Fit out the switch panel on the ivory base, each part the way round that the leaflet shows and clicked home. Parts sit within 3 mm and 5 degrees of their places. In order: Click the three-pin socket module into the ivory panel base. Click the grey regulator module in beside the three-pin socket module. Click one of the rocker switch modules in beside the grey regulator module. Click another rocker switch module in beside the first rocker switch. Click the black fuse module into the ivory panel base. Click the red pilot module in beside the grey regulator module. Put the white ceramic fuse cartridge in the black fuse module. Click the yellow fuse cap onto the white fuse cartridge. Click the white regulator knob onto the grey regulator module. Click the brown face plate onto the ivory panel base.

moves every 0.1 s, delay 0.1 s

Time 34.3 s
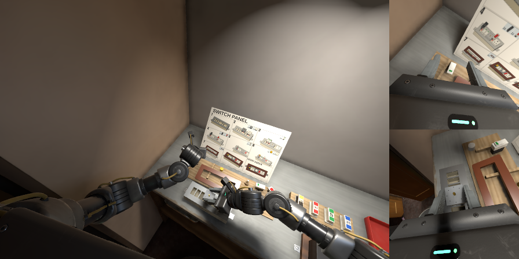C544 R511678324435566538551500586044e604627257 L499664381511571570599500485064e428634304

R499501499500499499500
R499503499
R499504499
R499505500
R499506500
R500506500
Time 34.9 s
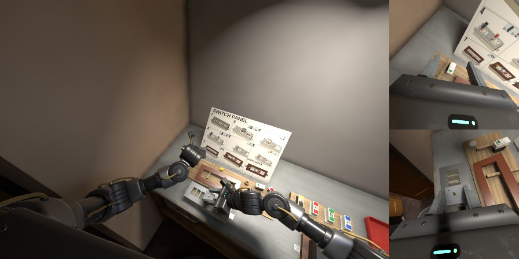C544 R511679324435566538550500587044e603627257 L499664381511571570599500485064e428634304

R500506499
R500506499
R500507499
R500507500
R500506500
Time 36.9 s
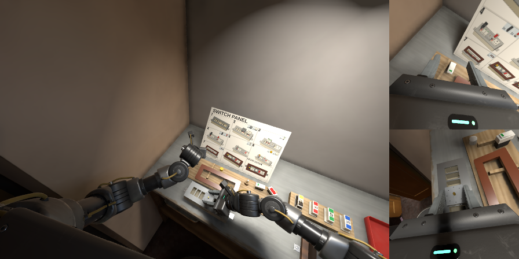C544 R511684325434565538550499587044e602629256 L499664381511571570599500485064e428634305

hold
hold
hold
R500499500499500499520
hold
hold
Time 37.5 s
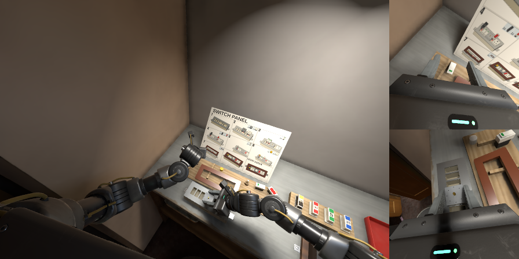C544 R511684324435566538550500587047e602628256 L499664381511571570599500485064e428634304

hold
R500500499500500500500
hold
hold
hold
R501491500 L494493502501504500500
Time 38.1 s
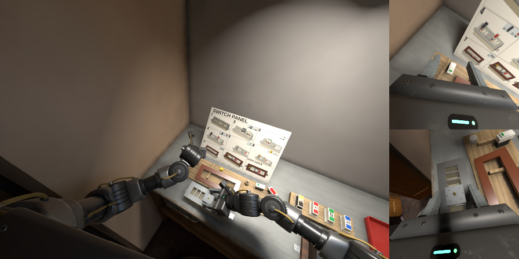C544 R511684324435566538550500587064e602628256 L499664381511571570599500485064e428634304

R504481501 L487487505502508500500e483506486
R516475504500499500500 L475488509504514499500e476512472
R529476507 L466495511505517498500
R543480511499498499500 L465503509505516498500
R551485513499497499500 L472507507504514499500e484506478
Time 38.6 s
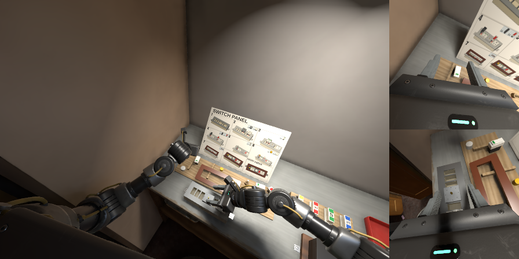C544 R517676326435566537549500587064e608624257 L491660384523567570595500469064e421638295

R556491514499496499500 L481509505502510499500
R558494515499496499477 L488509503501506499500
R557497514499497499500 L494505502
R557499514499497498500
R557502514499497498500
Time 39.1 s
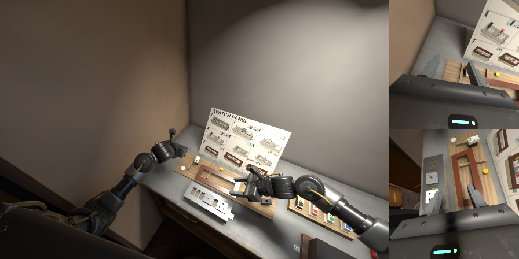C544 R543671332434568533545500589054e622612258 L482664386534564569590500456064e415639289

R557503514499497498500
R555507513499497499500
R552510513500497499500
R542513511500498499500
R531515508500498499500
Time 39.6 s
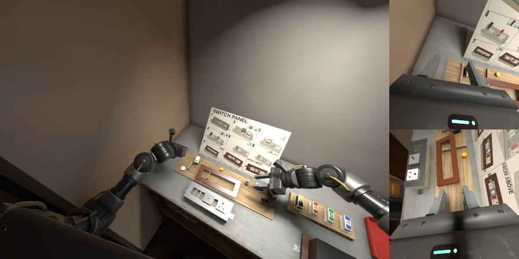C544 R570674338434570528540500592041e627603261 L482664386534564569590500456064e415639289

R517515504
R507513501
R501508501
L500500499
hold
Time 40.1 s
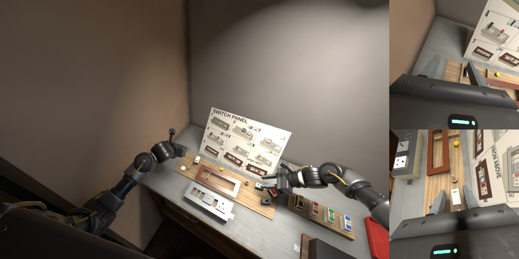C544 R579680341434570527538500592041e625602266 L482664386534564569590500456064e415639289

hold
hold
R499509499499501499500
R499517498
R498520498
R499516500500500500460
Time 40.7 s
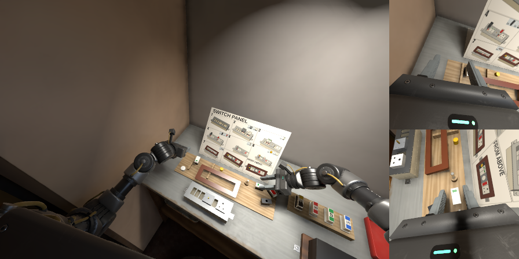C544 R579683340435571527539501592041e623603266 L482664386534564569590500456064e415639289

R499510500
R500505500
hold
hold
hold
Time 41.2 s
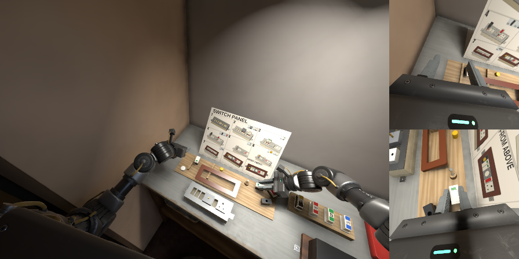C544 R579688340435571527539501592021e621605268 L482664386534564569590500456064e415639289

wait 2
R499489499500501500500
R495479499500503500500
R486473499500509499500
R475474499499516500500
R470478499499520500500
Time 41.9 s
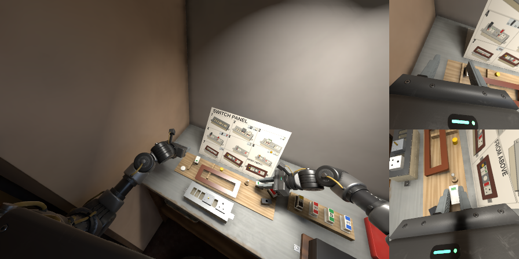C544 R576682340437572530544501590021e625604263 L482664386534564569590500456064e415639289

R468483498498521499500e500518477
R467488498498521499500
R467491498498522499500
R466493498498522498500
R466494497498521498500
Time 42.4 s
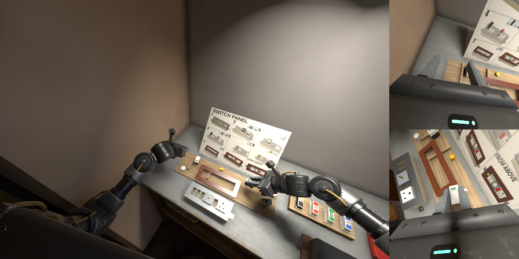C544 R559673339454574549575502566021e623614253 L482664386534564569590500456064e415639289

R466495497499521498500
R466496496499522498500
R466497496499522498500
R466497497500522498500
R466498497501521498500
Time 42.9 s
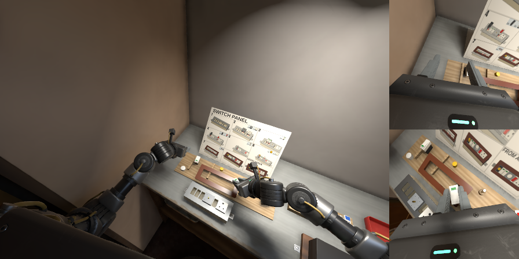C544 R544671338474576559592501539021e613622254 L482664386534564569590500456064e415639289

R466498496502522498500
R466499495502522498500
R466499495502522499500
R468500496503521499500
R468501496503521499500
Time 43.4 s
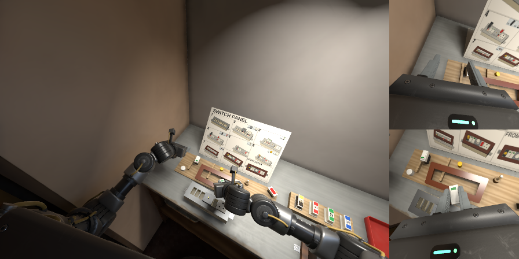C544 R527671336499575566600499503021e597627264 L482664386534564569590500456064e415639290

R468502496503521499500 L500500500500501500500
R467503494503521500500
R467503493503521500500
R467505493502520500500
R470509494501517500500
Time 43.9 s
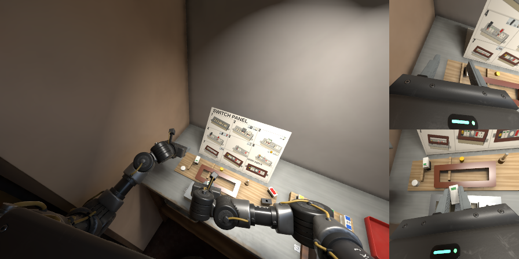C544 R510672334526571565593499464021e568621283 L482664386535564568589500455064e415639289

R474512495501513500500
R483513497
R492512498500503500500
R499509499
hold
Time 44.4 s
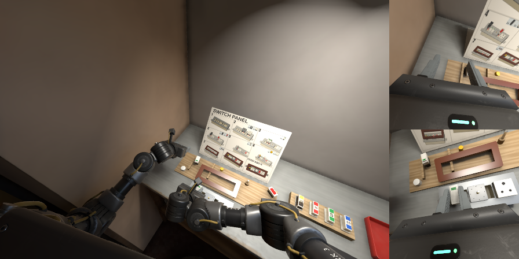C544 R501677332536570561586499450021e556623282 L482664386535564568589500455064e415639289

hold
hold
hold
R500500500500500501500
R501501500
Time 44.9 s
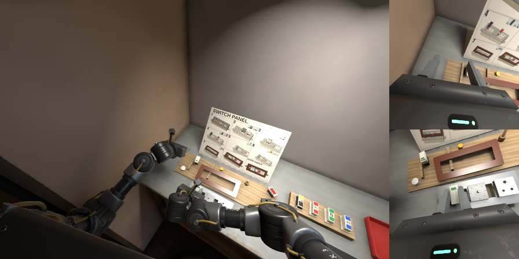C544 R501678332536571561586499450021e555623281 L482664386535564568589500455064e415639289

R501502500500499501500
R501504500
R500506500
R500507500
R500506500
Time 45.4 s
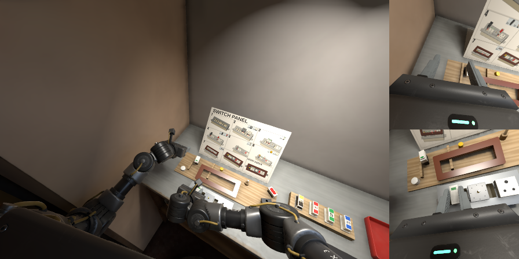C544 R501680332535571561587500450021e555624281 L482664386535564568589500455064e415639289

R500506500
R501507500
R501508500
R501507500
R500507500
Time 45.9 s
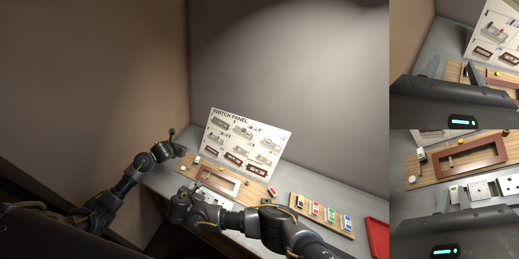C544 R501683332535571561587501450021e555624280 L482664386535564568589500455064e415639289

R501509500
R501510501
R501511501
R501511501
R501513501
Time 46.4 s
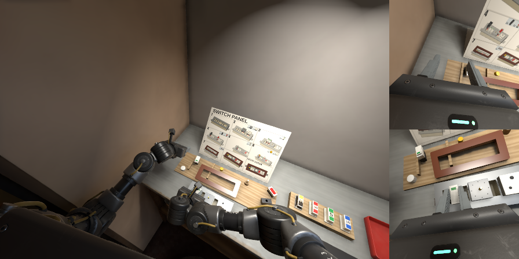C543 R501684333535570562587501450021e554625280 L482664387535564568589500455064e415639290

R500501502499500500500
hold
hold
R500500501
hold
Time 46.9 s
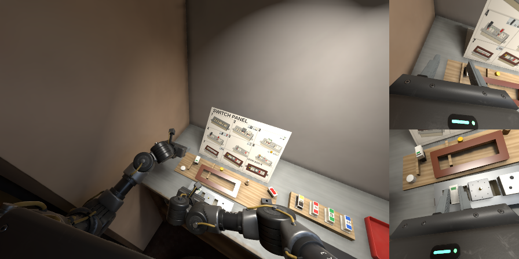C544 R501684332536570561587500450021e554625279 L482664386535564568589500455064e415639289

hold
R501500501499500501500
hold
R501499500
hold
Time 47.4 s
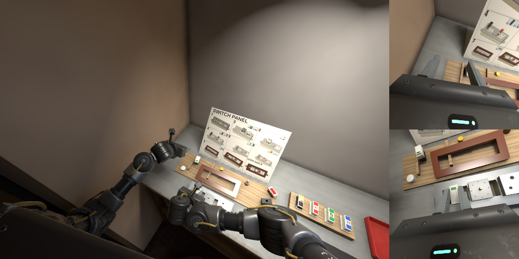C544 R501684332535571561587501450021e554625279 L482664386535564568589500455064e415639289

hold
R500499500500500500520
hold
hold
hold
R500500500
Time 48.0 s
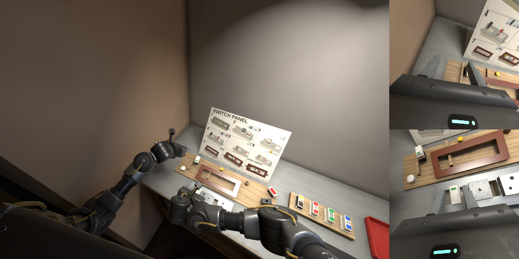C544 R501684332535571561587501450041e554625279 L482664386535564568589500455064e415639289

hold
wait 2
R501491500 L507500500499504501500
R502482501500499500500 L514501500497508502500
R510484507500496501500 L520501501495513503500
R521494512501493502500 L522502501493516504500
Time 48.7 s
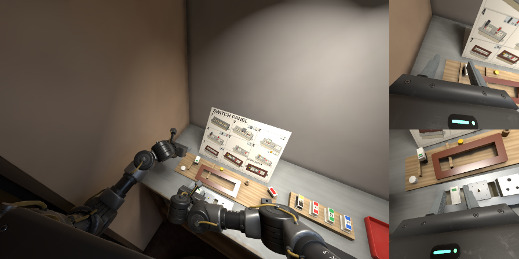C544 R502681333534571561587501451041e556624281 L484664386537566566587500451064e416639292

R535506515502489506500 L524503500492518504500
R545510513503485509500 L525503500492519505500
R553505507505483511500 L524504500493520505500
R553496500506483511500e582473496 L522503500493520506500e521479534
R549488496506482507500e574464498 L520503499494519506500
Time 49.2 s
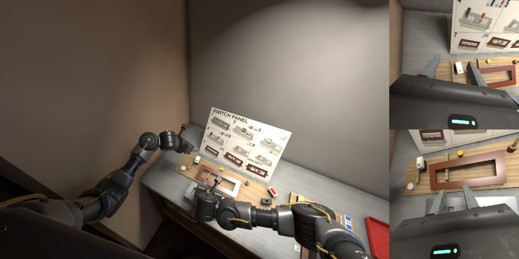C544 R518681338514571569594512469041e582620280 L495665386548575545569499427064e424632307

R544484494505480503500 L519503499495519506500
R537482495505479499500 L516504499496520506500
R533482495505479496500 L515504500497520505500
R529483496504480495500 L514504499498520505500
R527484496503480494500e538474484 L513505498498520505500
